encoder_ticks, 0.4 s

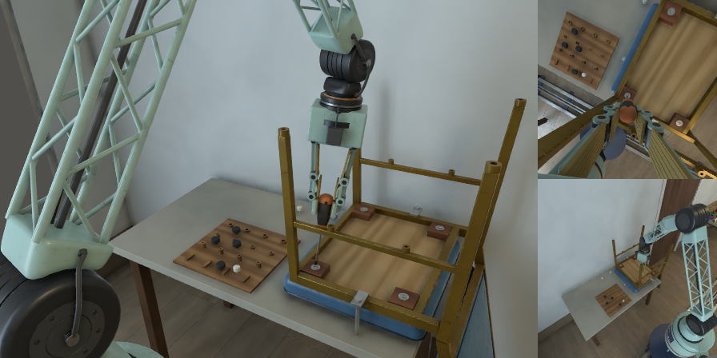R joints 57 30 115 7 42 -34, 397 -512 285, 0 14 -99, -47 -88 -12, 31. Torso joints 46. Base. Camera -447 -189 803, 87 -20 -44, -25 -97 -6
2693,2384,3357,2123,2530,1660,31,46,0,0,2048

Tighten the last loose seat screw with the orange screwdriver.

2690,2388,3354,2128,2536,2100,0,45,0,0,2048
